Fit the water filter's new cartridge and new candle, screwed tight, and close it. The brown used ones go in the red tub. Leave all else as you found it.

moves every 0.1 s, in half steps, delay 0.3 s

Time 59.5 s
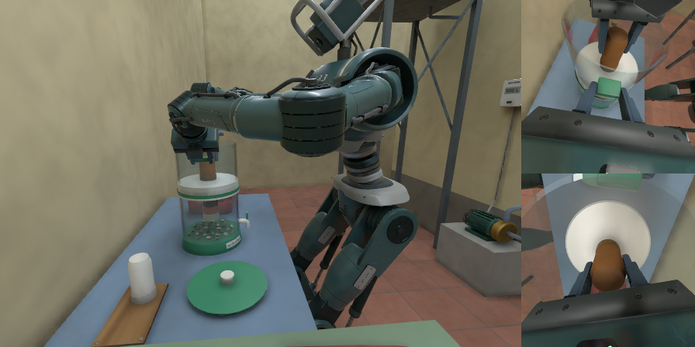C513 R455539460499600500425499434051e476488532 L458533431492564576599500510040e518503340

R498500500498388498500e500502500
R500500500500388498500
R498500500500388498500
R500500500500388498500e500502500
R500500500500388498500
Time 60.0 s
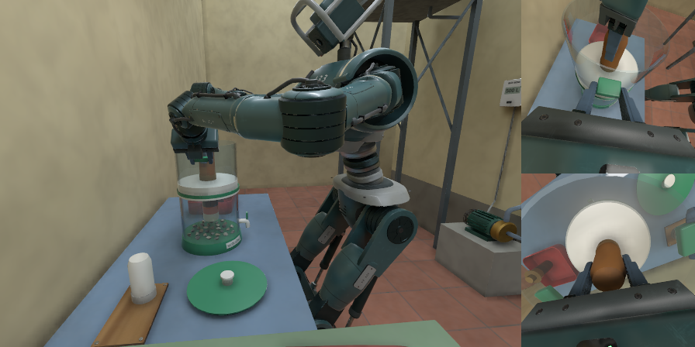C513 R455539460499600500507500400051e476488532 L458533431492564576599500510040e519504340

R500500500500396498500
R500500500500434498500
hold
hold
hold
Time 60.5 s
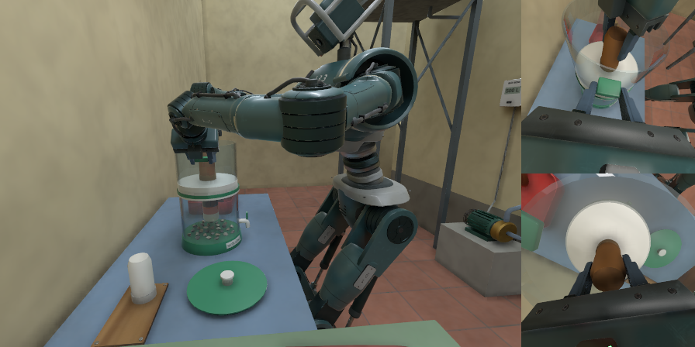C513 R455539460499600500586501449051e476489532 L458533431492564576599500510040e519504340

R500500500500500498512
hold
hold
hold
R500500500500524500500e500492500 Le498502502
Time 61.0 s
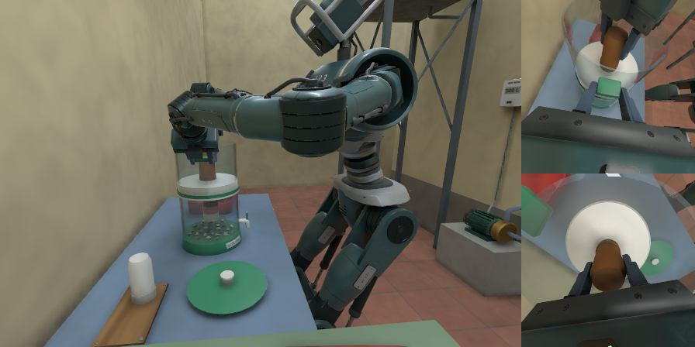C513 R455539460500600500588500453060e476489532 L458533431492564576599500510040e519504340

R500500500500568500500
R500500500500600500500
R500500500500608500500
R500500500502610500500e500492498
R502498500502610498500
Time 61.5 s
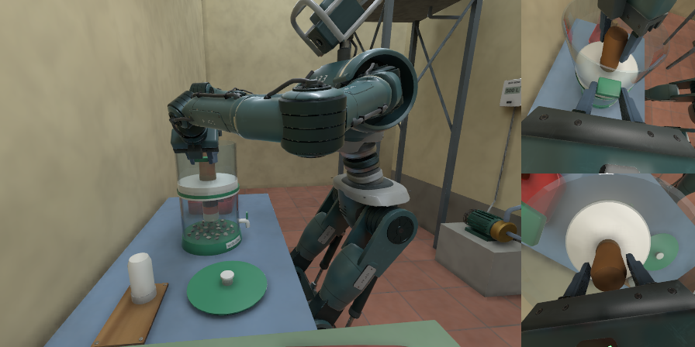C513 R455539460500600500568500427063e476489532 L458533431492564576599500510040e519504340

R500498498500610500500
R500498500500612500500
R500500500500612500500
R500500500500612500500e500492500
R500502500502610500500
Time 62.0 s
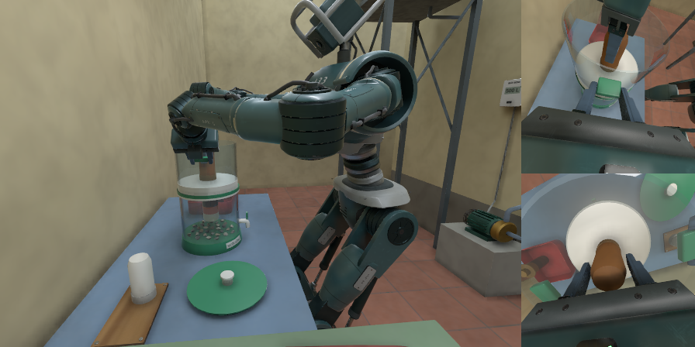C513 R455539460500600500475500403063e476488532 L458533431492564576599500510040e518504340

R500500500502612498500
R502502500500612498500
R500500500500610500500e500498500
R500500502500610500500
R500498500500610500500
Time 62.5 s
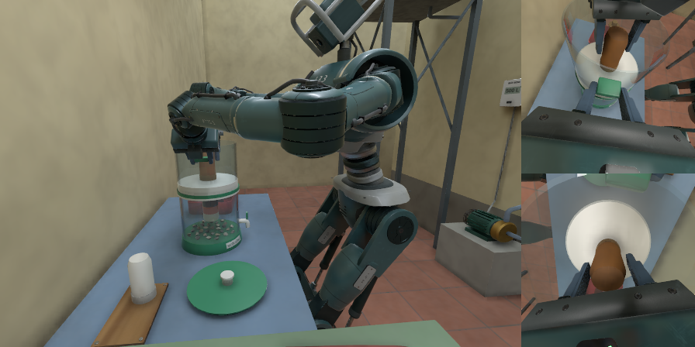C513 R455539460500600500402500481063e476487532 L458533431492564576599500510040e519504340

R500500500502610500500e500490498
R500500500502612500500
R500500500500612500500
R500500500500612498500
R500500500500610498500
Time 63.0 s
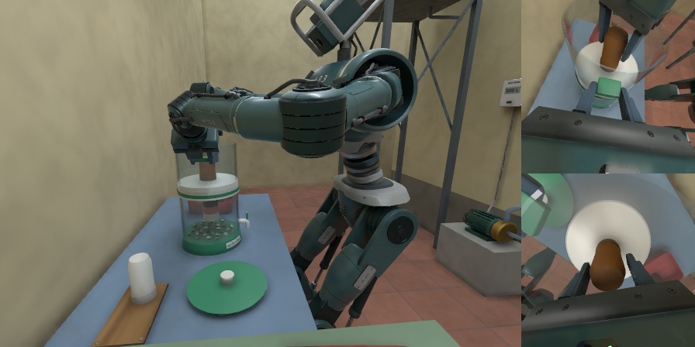C513 R455539460500600500424500566063e476486532 L458533431492564576599500510040e519504340

R502500500500610500500e500494500
R502500500500586500500
R500500500500544500500
hold
hold
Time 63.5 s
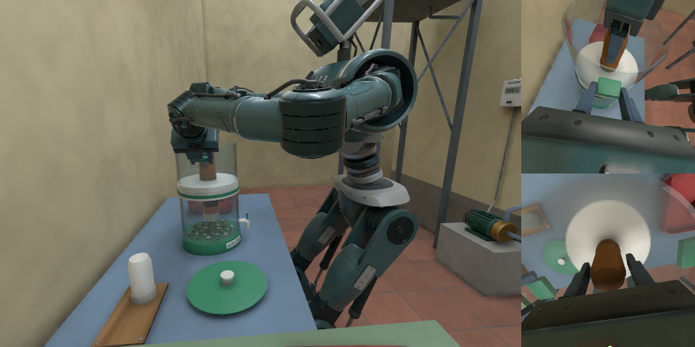C513 R455539460500600500515500599063e476485532 L458533431492564576599500510040e519504340

R500500500500498500460
R500500500500500500460
R500500500500500500460
R500500500500500500460
R500500500500500500490
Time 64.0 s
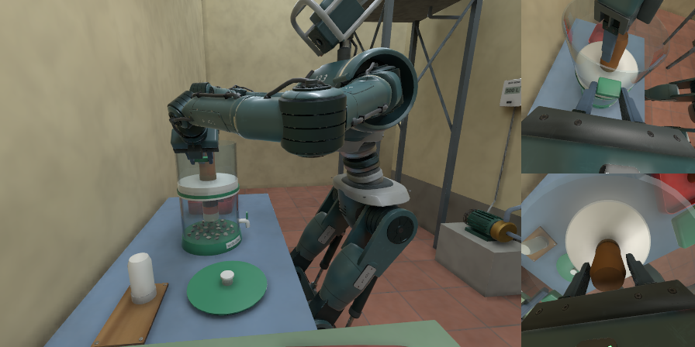C513 R455539460500600500525500597057e476485532 L458533431492564576599500510040e519504340

R500500500500500500490
R500500500500474500490
R500500500500432500500
R500500500500402500500e500496498
R500500500500392500500
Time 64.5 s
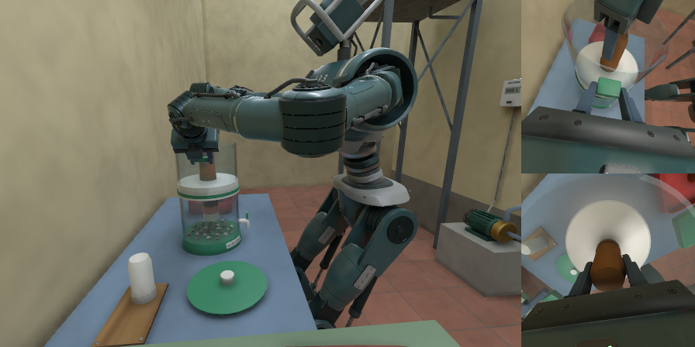C513 R455539460500600500519500598051e476486532 L458533431492564576599500510040e519504340

R500500500498388500500
R500500502498388500500
R500500502498390500500
R500500502498390500500e501502506
R500500500498390500500
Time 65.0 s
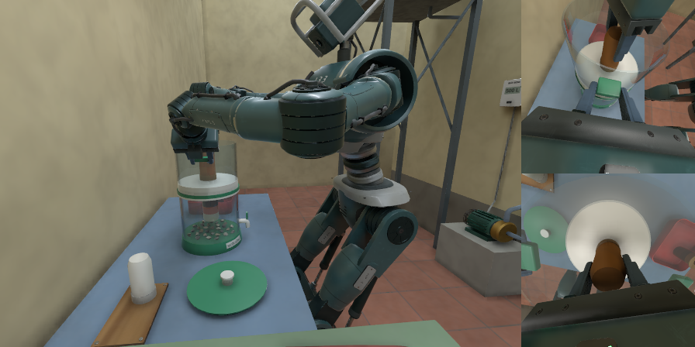C513 R455539460500600501430500571051e476486532 L458533431492564576599500510040e519504340

R500498500498388500500
R500498500498388500500e502498504
R500498500498388498500
R498498500498390498500
R498500500498388498500
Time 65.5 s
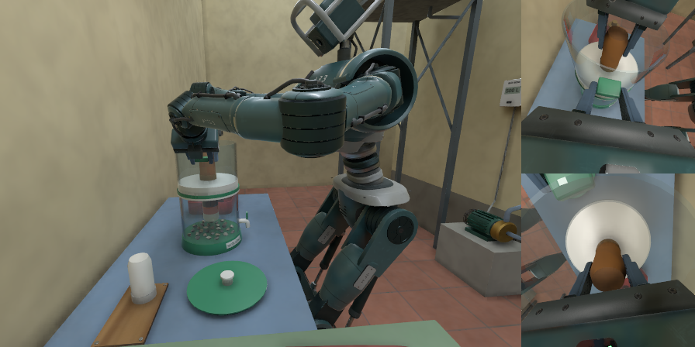C513 R455539460499600501403500477051e476487532 L458533431492564576600500510040e518504340

R500500500498388498500e501500506
R500500500498388498500
R500500500498390498500
R500500500498388498500
R500498500498388498500e500500500
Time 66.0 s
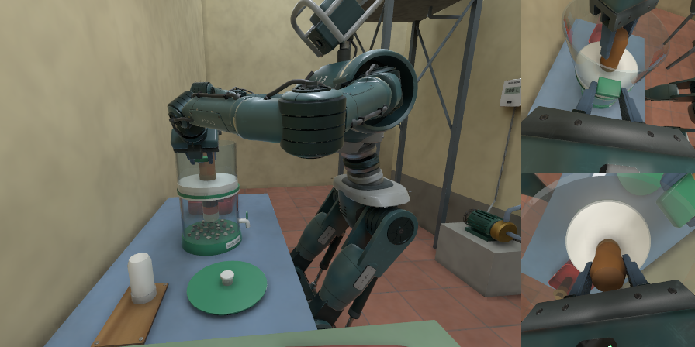C513 R455539460499600500477500403051e476487532 L458533431492564576599500510040e519504340

R500498500498388498500
R500498500500388498500
R500498500500388498500
R500498500500414498500e500500500
R500500500500458498500
